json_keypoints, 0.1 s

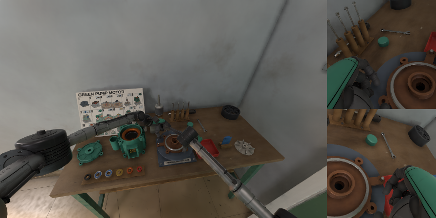R 520 -69 94, 2 5 -100, 88 -47 0, 18, tips 17 24 107, 17 70 108, 6 44 74, -10 41 66, -22 39 59. L 594 58 87, -18 -36 -91, -88 47 -1, 19, tips 17 -23 107, 17 -71 108, 6 -44 74, -10 -40 66, -21 -40 59. Base. Camera 113 10 632, 80 9 -59, 11 -99 -1
{"right": {"points": [517.1, -75.0, 214.0, 503.1, -60.3, 94.2, 537.1, -78.1, 94.2], "thumb": [17.0, 23.6, 106.6], "index": [16.8, 70.3, 108.0], "middle": [6.2, 43.6, 74.4], "ring": [-10.1, 40.6, 66.0], "little": [-21.6, 39.1, 59.2]}, "left": {"points": [615.9, 101.0, 196.9, 576.9, 67.0, 86.9, 611.7, 48.3, 87.4], "thumb": [17.0, -22.8, 106.7], "index": [16.8, -71.0, 107.8], "middle": [6.2, -43.5, 74.1], "ring": [-9.7, -40.3, 65.7], "little": [-20.9, -39.5, 59.2]}, "base": [0.0, 0.0, 0.000]}

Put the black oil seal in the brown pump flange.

{"right": {"points": [501.1, -97.2, 256.7, 485.8, -84.7, 136.7, 521.5, -99.7, 136.9], "thumb": [17.3, 23.0, 106.8], "index": [16.7, 70.2, 108.0], "middle": [6.2, 43.6, 74.5], "ring": [-10.1, 40.5, 65.2], "little": [-21.5, 39.2, 58.5]}, "left": {"points": [615.3, 100.8, 214.5, 576.1, 67.0, 104.5, 610.8, 48.3, 105.0], "thumb": [16.7, -22.7, 106.7], "index": [16.6, -71.0, 108.5], "middle": [6.2, -43.4, 73.7], "ring": [-9.7, -40.5, 64.9], "little": [-21.4, -39.5, 58.5]}}
